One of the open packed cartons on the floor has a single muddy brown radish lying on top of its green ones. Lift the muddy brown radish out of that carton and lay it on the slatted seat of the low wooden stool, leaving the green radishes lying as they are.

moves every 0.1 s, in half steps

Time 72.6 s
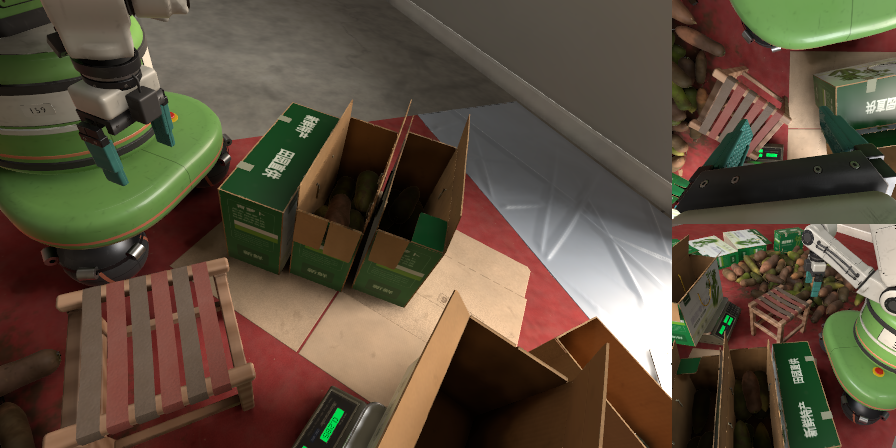C551 R439594349500600500532500595094e421554430

R500502500
R513504507500502500500e537510509
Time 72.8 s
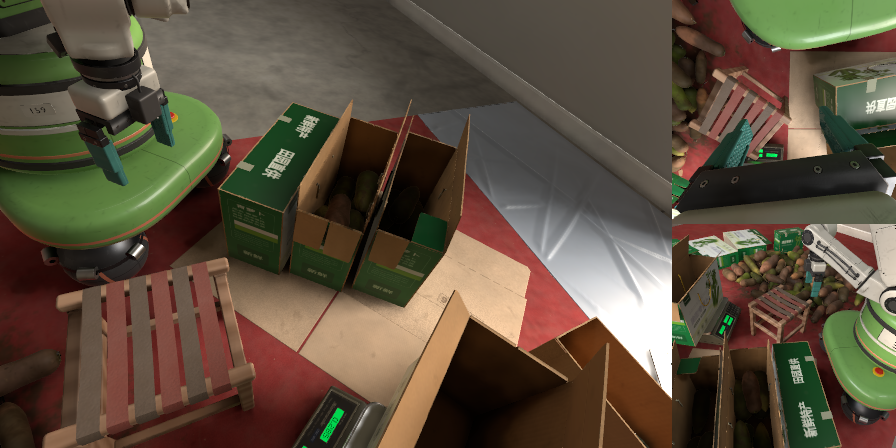C551 R439594350500600500532500595094e421554430

R534508518500506500500e582520522
R550510527500514500500e598518528
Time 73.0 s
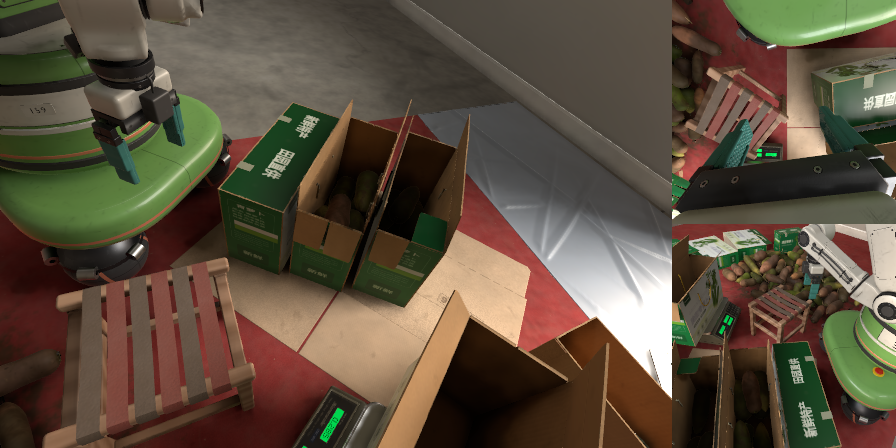C551 R444595352500600500535500594094e429556433

R560510531500526500500e586506532
R563508531500534500500e557494531
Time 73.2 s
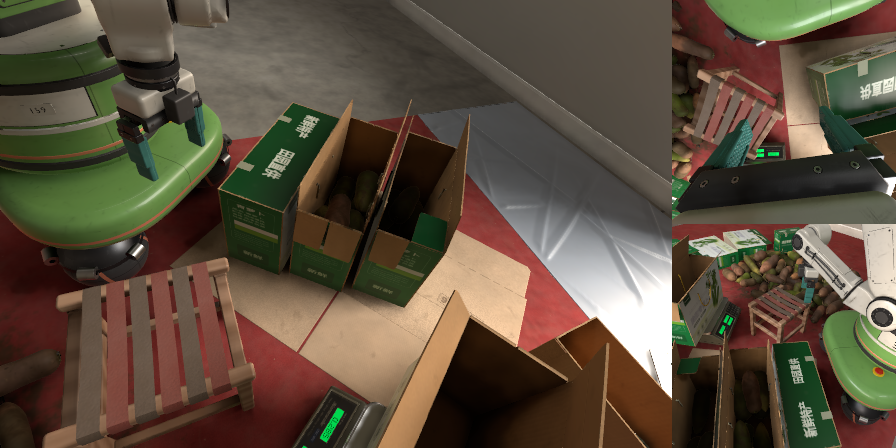C551 R450595355500600500545500589094e439557436

R559510530500538500500e535488528
R556510530500538500500
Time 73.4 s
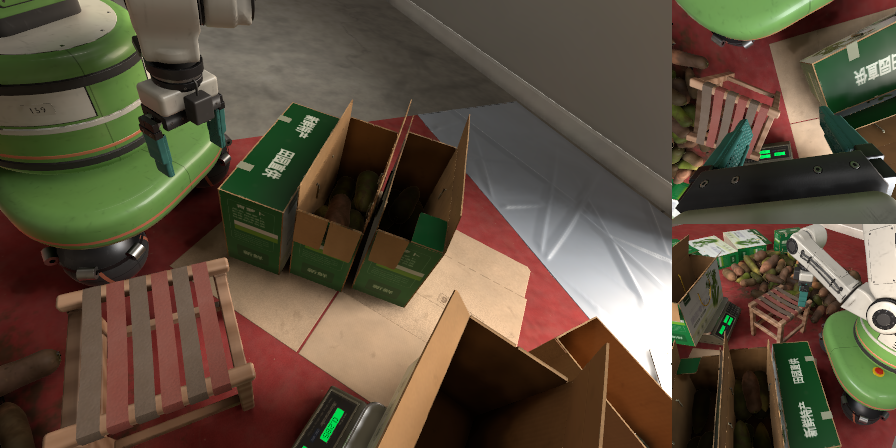C551 R456596358500600499558501582094e443555439

R556510530501538499500
R554510531501538499500
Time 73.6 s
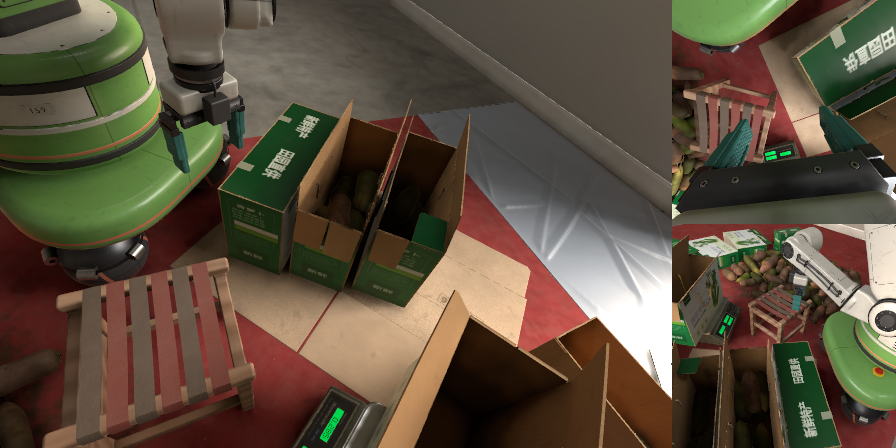C551 R462597361500600500569500573094e445554442

R553510529500538500500
R555510528500538500500
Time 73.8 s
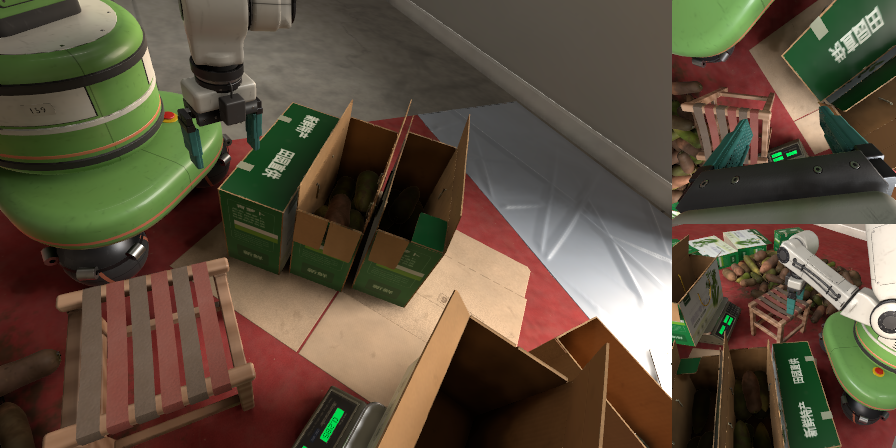C551 R468598365499600500578501562094e448552445

R555510528500538500500
R555510528501536499500e535484525
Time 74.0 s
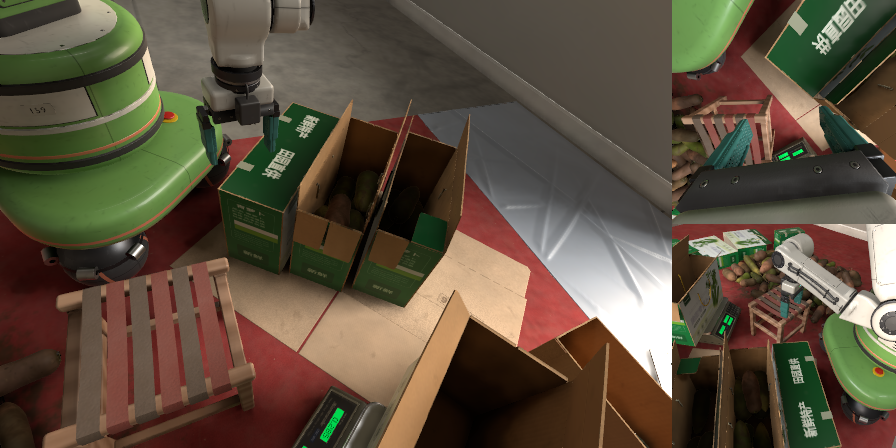C551 R474599368499600500586501550094e450551447

R556510530501536499500e538482525
R555510528499538499500e535480525
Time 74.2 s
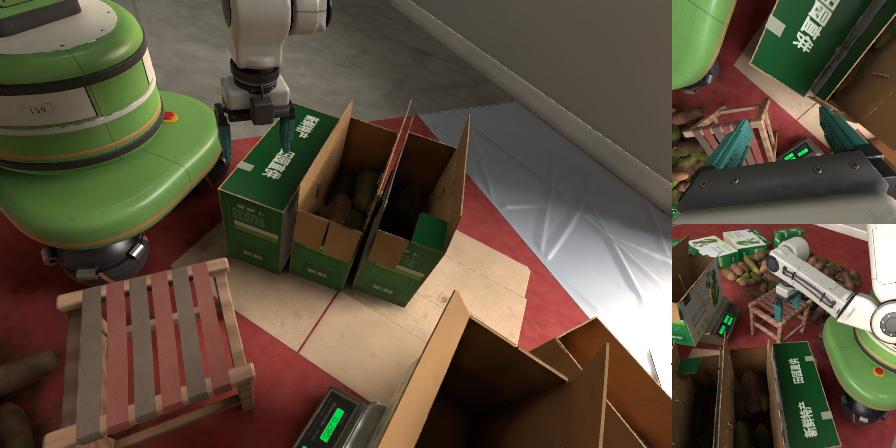C551 R480599371500600500592500538094e455549450

R554510531500538500500e533480526
R555510528500538500500e536478523
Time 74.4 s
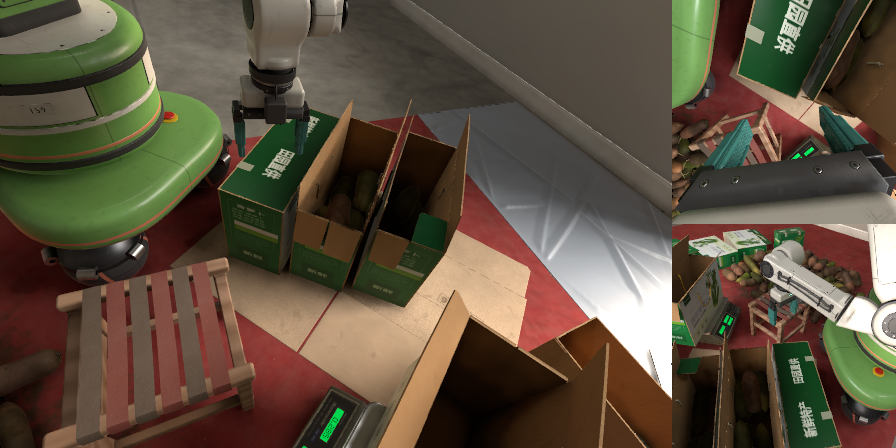C551 R486600374499600500597500524094e458547452

R555510528499538499500e539474523
R555510528499538499500
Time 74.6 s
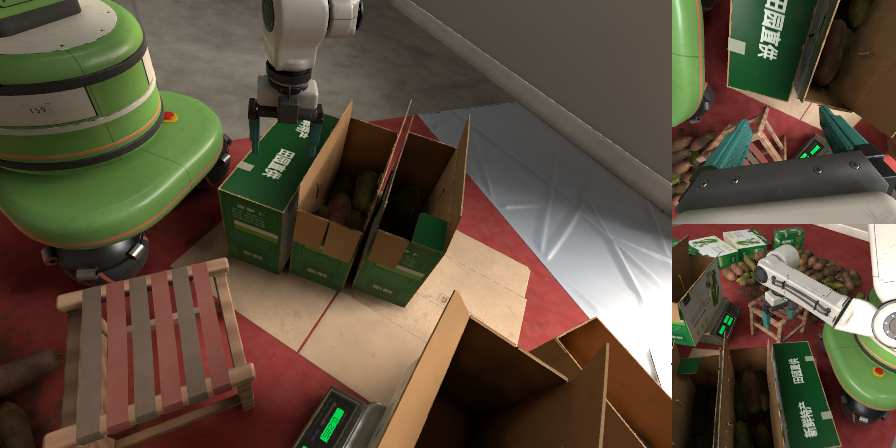C551 R492601377500600500599500510094e462544455

R556510530500536500500
R555512528500536500500
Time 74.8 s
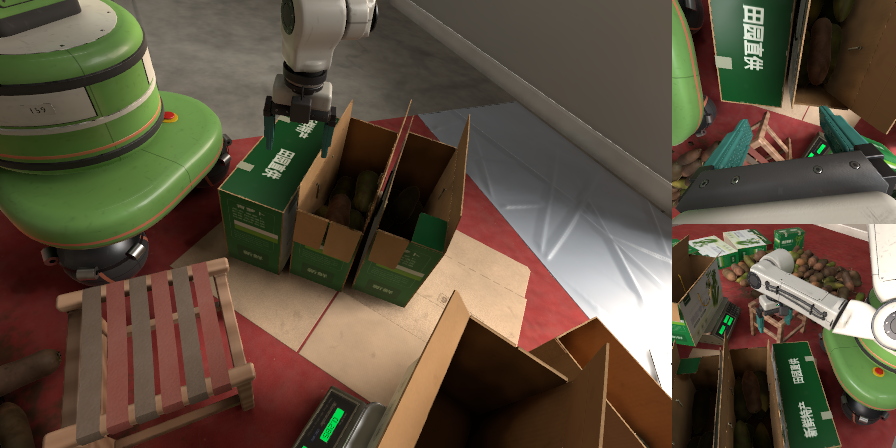C551 R498602380499600500600501497094e467542457

R553514529501538499500
R560516534501536499500
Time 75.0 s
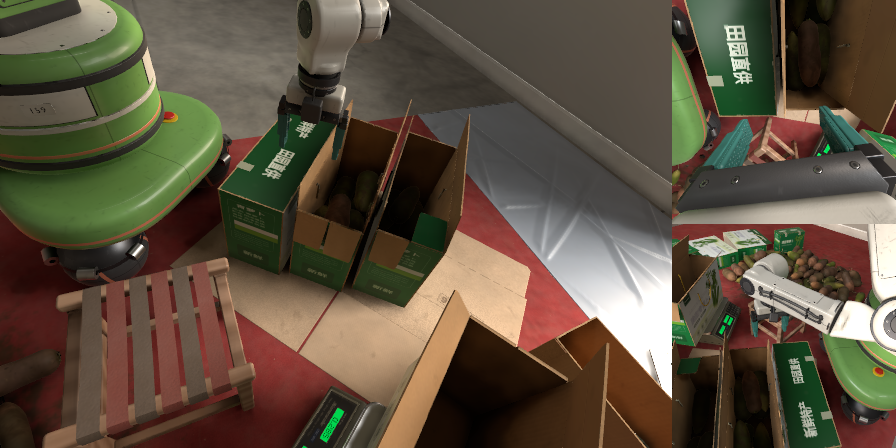C551 R503603383500600500598500482094e471539459

R573520538499530499500e524478513
R581530541499522499500e506496503
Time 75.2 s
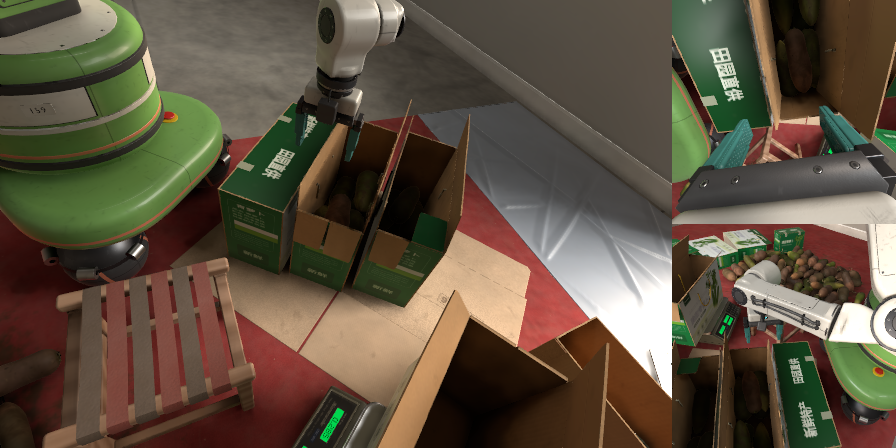C551 R512606388500600500596500472094e474536461

R583542543e506504494
R566546534500502500500
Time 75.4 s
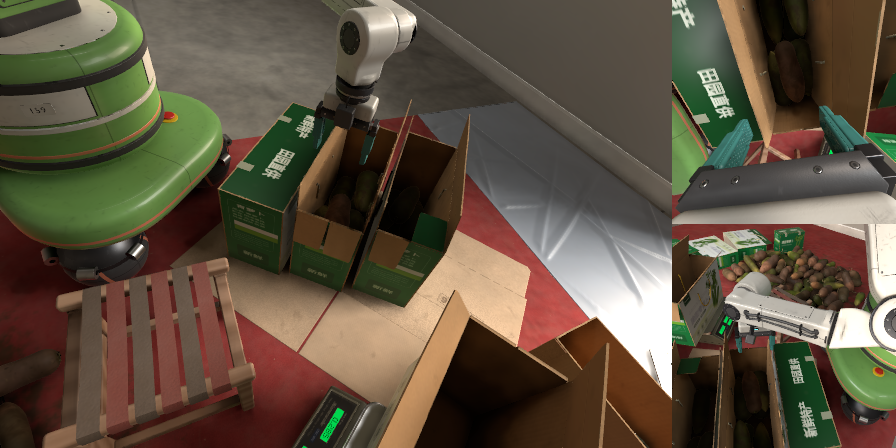C551 R520610392500600500595500470094e475537460

R539542521
R518532510
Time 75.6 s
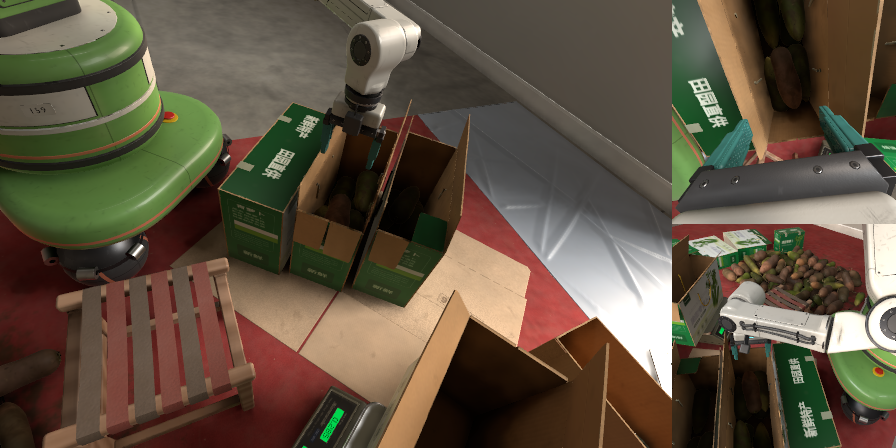C551 R524614394500600500595500470094e476537459

R506518506
hold
